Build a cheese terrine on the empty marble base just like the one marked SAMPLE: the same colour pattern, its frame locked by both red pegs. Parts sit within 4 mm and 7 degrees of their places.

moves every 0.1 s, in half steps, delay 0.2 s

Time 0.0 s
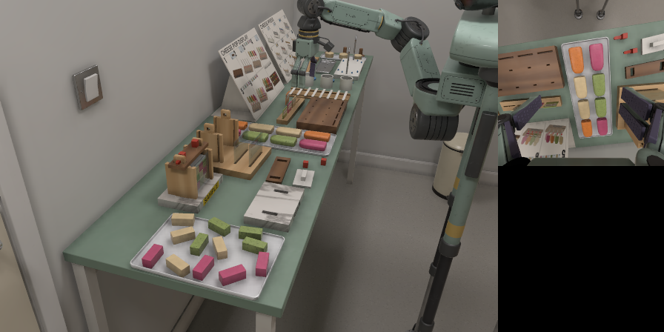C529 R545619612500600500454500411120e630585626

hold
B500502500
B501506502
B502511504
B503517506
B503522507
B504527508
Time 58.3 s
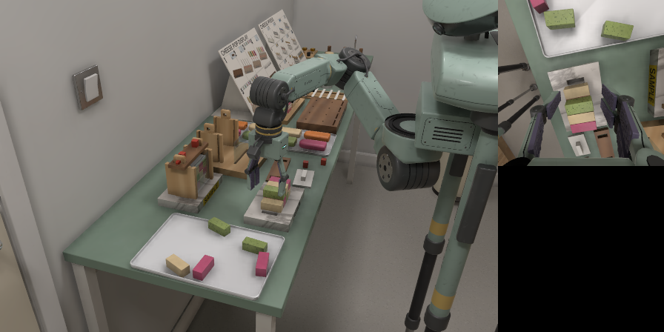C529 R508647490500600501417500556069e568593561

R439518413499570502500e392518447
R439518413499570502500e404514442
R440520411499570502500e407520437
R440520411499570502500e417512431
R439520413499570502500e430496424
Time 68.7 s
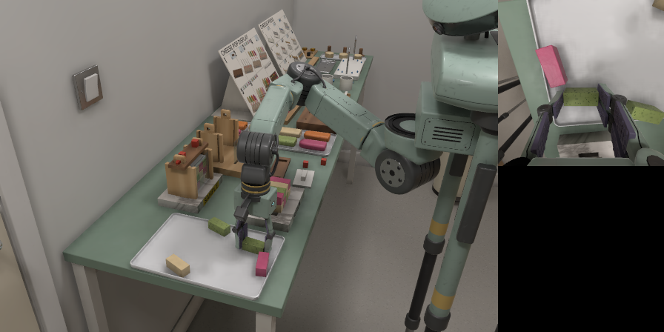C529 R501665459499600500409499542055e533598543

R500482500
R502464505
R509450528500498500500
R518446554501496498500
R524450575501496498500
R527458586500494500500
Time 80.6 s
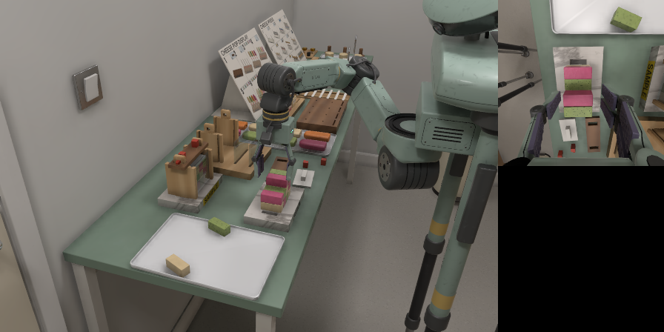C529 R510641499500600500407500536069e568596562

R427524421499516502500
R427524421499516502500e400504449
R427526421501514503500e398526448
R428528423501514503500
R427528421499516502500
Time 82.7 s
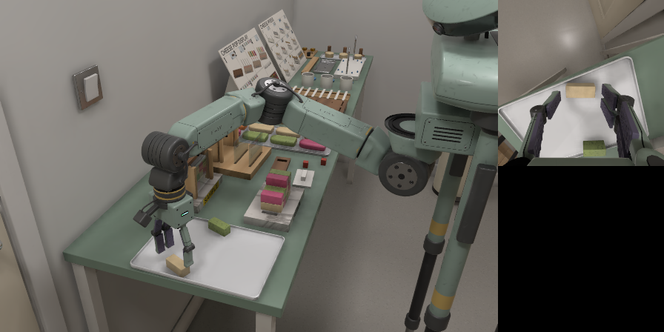C529 R458658442500600500426500567069e512599515

R501534498
R501530498
R500518500
hold
hold
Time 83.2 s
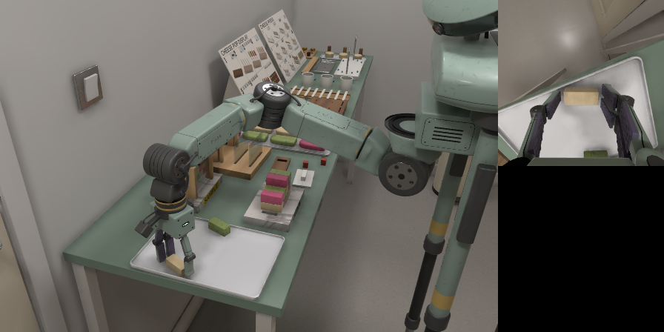C529 R459665441500600500426500567069e511602515

hold
R500500500499500502485
hold
hold
hold
hold
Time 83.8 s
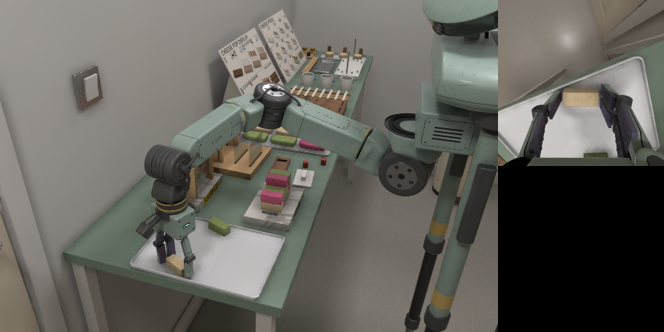C529 R458665442499600500426500567058e511603516

hold
R500490500
R502474501
R516466516500498500500
R543468542501492498500
R561474564501486498500
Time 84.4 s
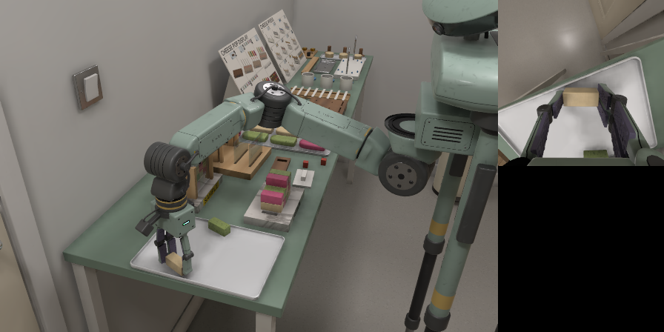C529 R459663442499600500426500567055e511601516

R567476569500484500500
R568480568500486500500
R569480568501486498500
R570480571499484497500
R568480570499484497500
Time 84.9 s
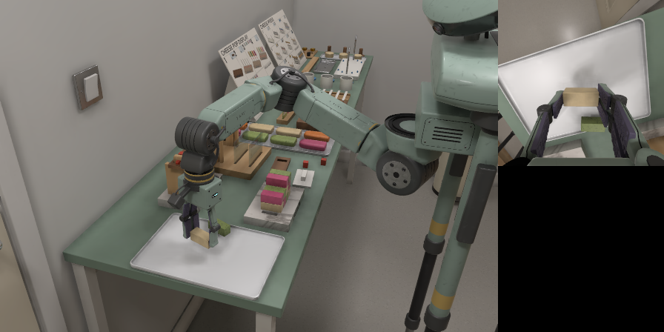C529 R473656457499600500419499559055e523596533

R568480570501484498500
R568480568501484498500e573508559
R568480568501486498500e575514555
R568482570501486498500
R568484570501484498500
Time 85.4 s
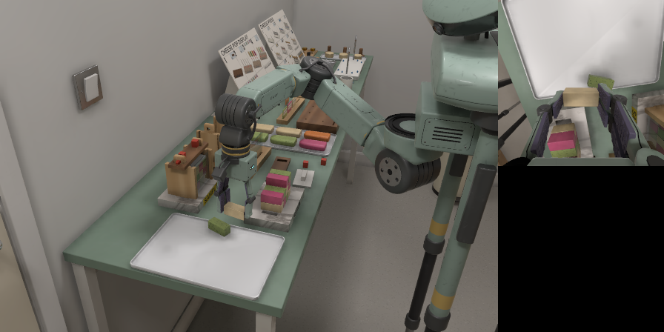C529 R492650476499600500411499547055e543596551

R568486568499484497500
R560490561500488496500
R542496544501492498500
R523500524501494498500
R510500510
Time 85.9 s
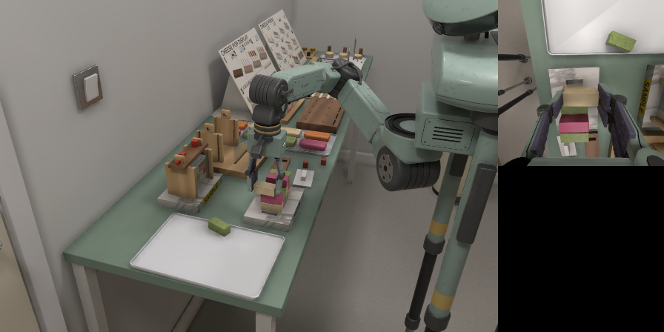C529 R510646494499600499406499535055e566601563

hold
hold
hold
hold
hold
hold
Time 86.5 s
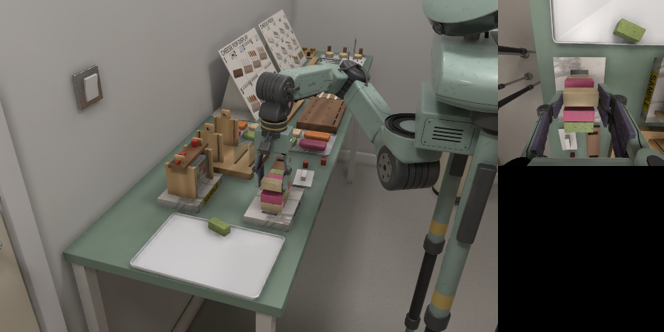C529 R513646497500600500405500532055e570603565

R504504509
R507508516501500498500
R507508516
R506506510
R504504505
hold
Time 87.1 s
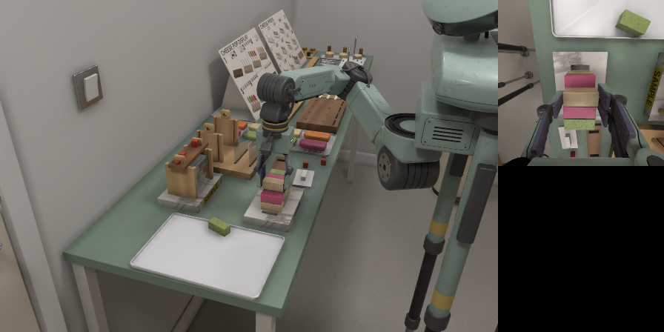C529 R514648500501600500405501532055e573604566

R503502499
hold
R500502500
hold
hold
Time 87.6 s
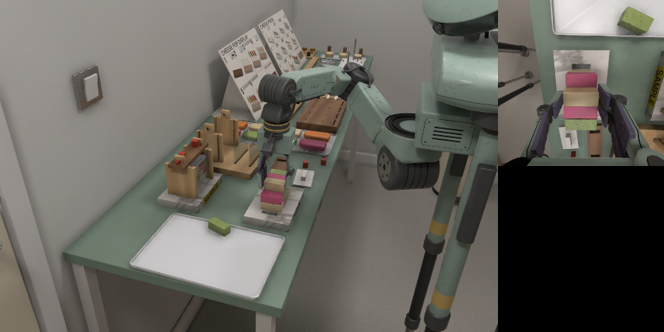C529 R515648500501600500405501532055e573605566

R500500500500500500513
hold
hold
hold
hold
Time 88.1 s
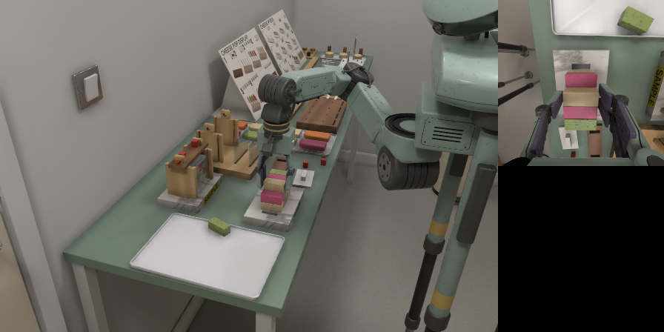C529 R515648500501600500405500532062e573605566

hold
R500498500
R498482499
R493466496500502500500e500466491
R468470480500510500500e473450478
R441488462500516500500
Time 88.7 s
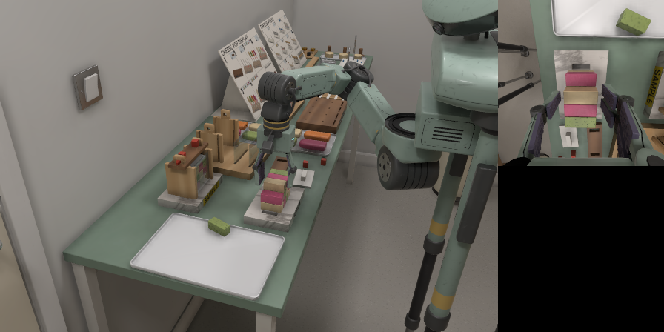C529 R514644499500600500406500533069e573601565

R425512454500520500500
R423532453499522502500
R426540452499522502500
R424544451501522503500
R425544454501522503500
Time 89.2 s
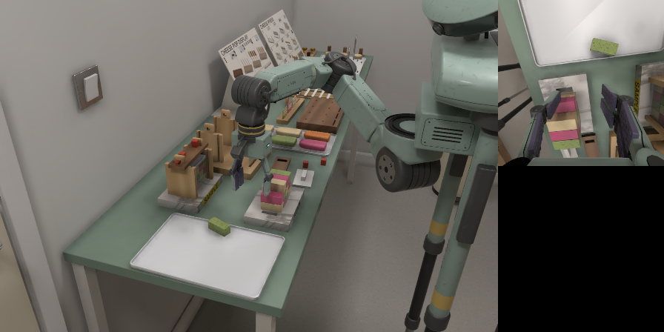C529 R498647489501600500412501548069e558595558

R430542457499520502500
R445534467499516502500
R464524478501510503500
R484512489501506503500
R496504495499502502500
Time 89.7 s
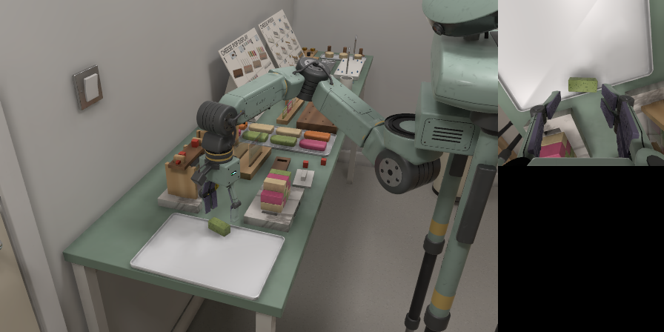C529 R480658478501600500422500562069e538596547

hold
hold
hold
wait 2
R500514500
R500526500
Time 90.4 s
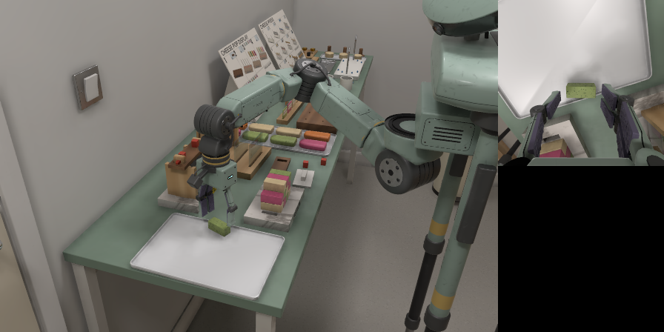C529 R479658477500600500422500563069e537597547

R500532500
R500528500
R500518500
hold
hold
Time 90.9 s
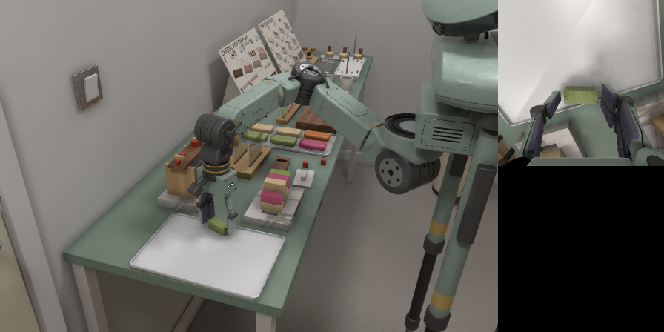C529 R479665477500600500422500563069e536600547

hold
R500500500499500502485
hold
hold
hold
hold
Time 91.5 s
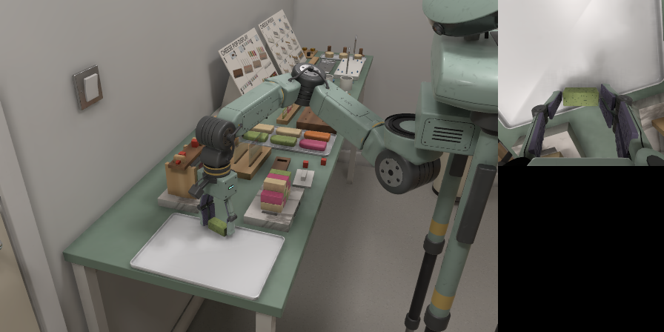C529 R479665477499600500422500563062e537600548

hold
R502490501
R502474501
R520460509500494500500
R552454522501484498500
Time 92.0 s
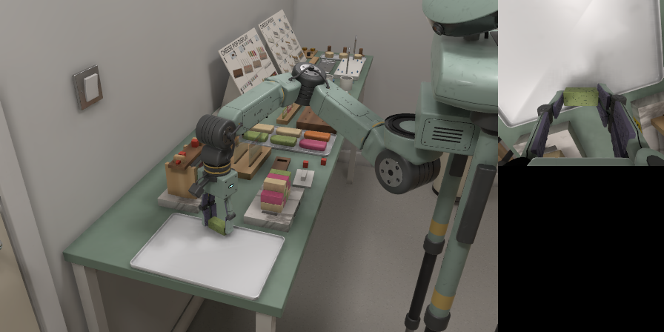C529 R479663478499600500422500563055e537598548

R576454533501476498500
R583456537500472500500
R585458536500472500500
R585460536501472498500
R574470532501476498500
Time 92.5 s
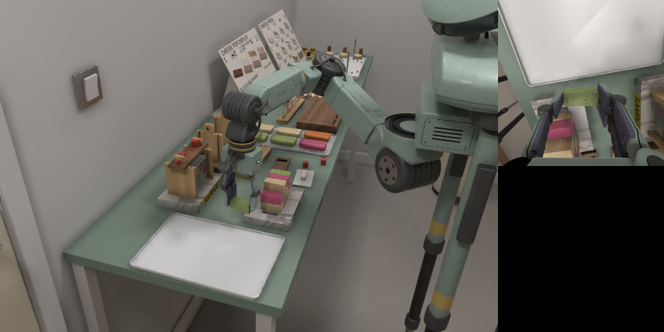C529 R498650486499600500411499546055e555595557

R557484525499482497500
R533494514499488497500
R515498506
hold
hold
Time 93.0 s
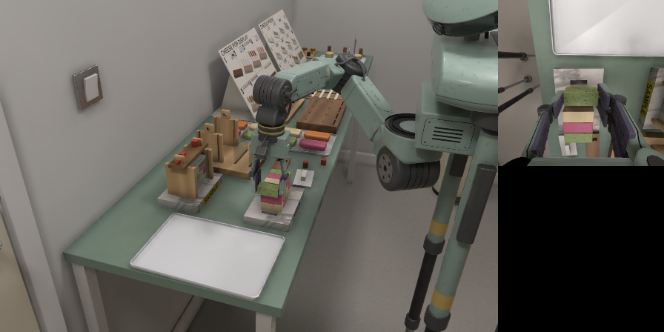C529 R511646491499600500405499532055e566597562

R500500500501500498500
hold
hold
hold
R503504511
R508508518
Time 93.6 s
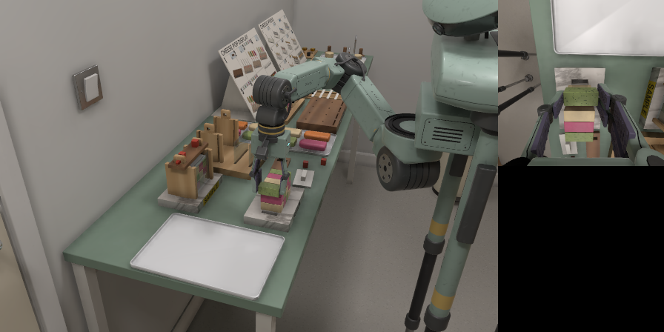C529 R511646491500600500405500532055e566596562

R508508518
R504506509
R503504504
R504502500
R504502500
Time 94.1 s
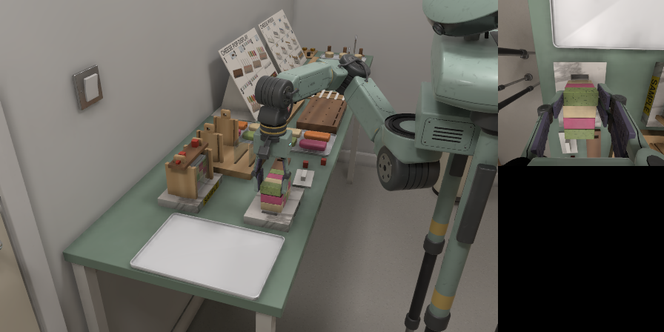C529 R512648494500600500405500532055e570599563

hold
R500502500
hold
hold
R500502500501500498513
hold
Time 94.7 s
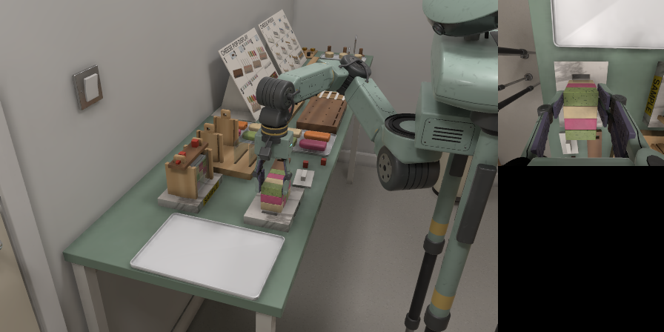C529 R513648494500600500405500532055e570599563

R498500499500500500500
hold
hold
hold
R499490502
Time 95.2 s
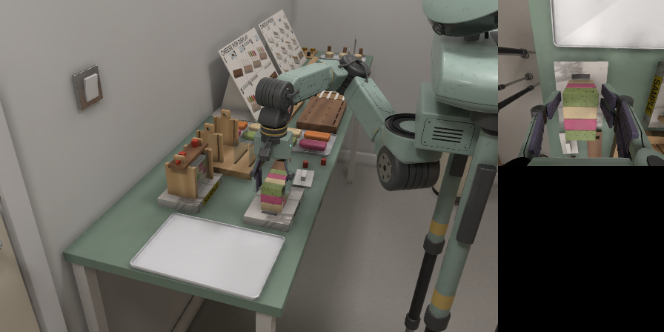C529 R513648494500600500405500532068e570599563

R499472502
R488464521500488500500
R466468552500466500500
R449478575500452500500e510508506
R443482582500446500500e511498501
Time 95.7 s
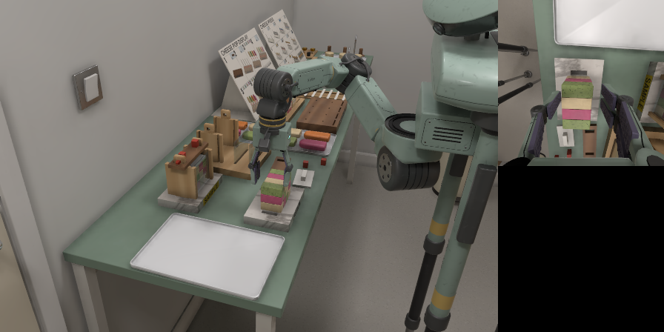C529 R511642497500600500403500526068e570598563

R443482585500446500500e511486497
R443482585502446501500e501494498
R441482586502444501500e493490496
R441484586502444501500e488488493
R442482587502444501500e481498494
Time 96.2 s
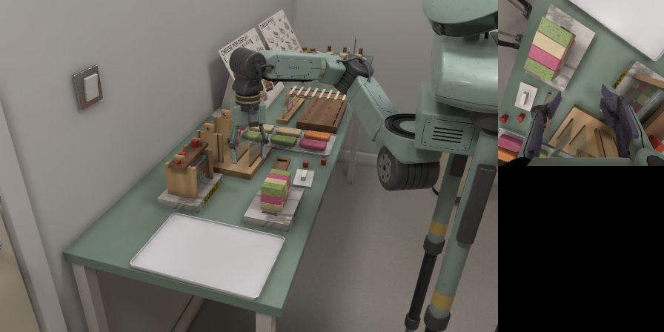C529 R496637520500600499403500476068e572598564

R442482587501444503500e473504494
R441484586501446503500e470486488
R441484586502446501500e468484484
R443480582503446502500
R442482584503446502500
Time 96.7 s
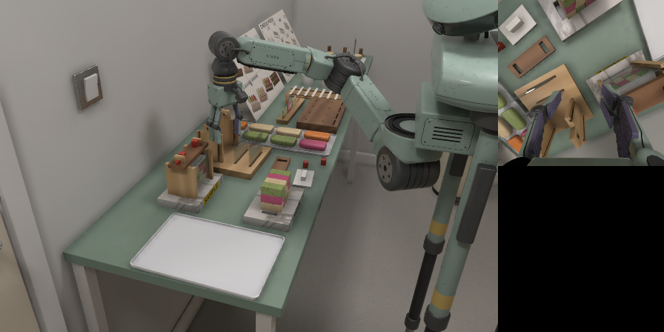C529 R480633543501600499427500432068e566597562

R451486571502454501500
R465492551502466501500
R479494529502480501500
R488496514
R495500504503498502500
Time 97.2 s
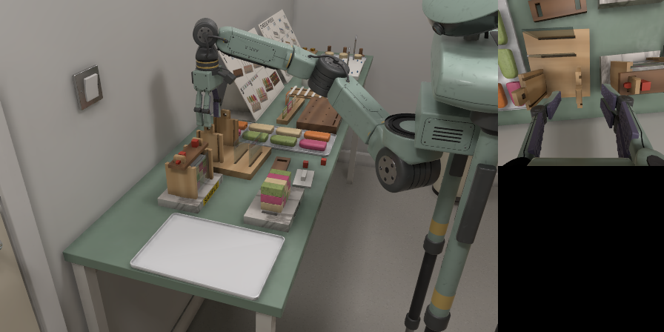C529 R468629561501600499461499408068e554597557

hold
hold
hold
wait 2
R500514500500500500468
R500530500
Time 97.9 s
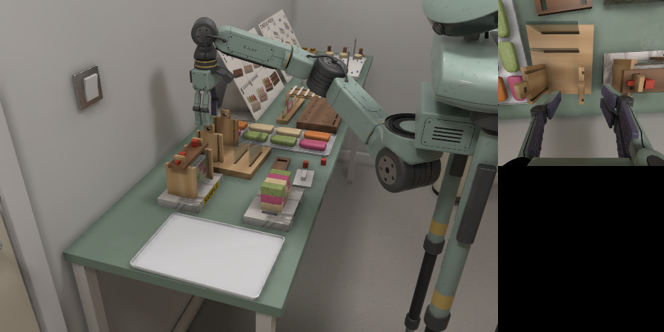C529 R467629562500600500462500407068e552597556

R500542500
R500546500
R500542500
R499536497
R499520497
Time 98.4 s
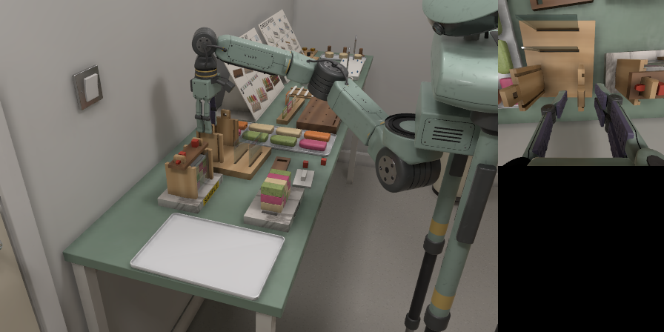C529 R467638562500600500462500407039e554602559

hold
hold
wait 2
R500500500498500499464
hold
R500500500500500500500
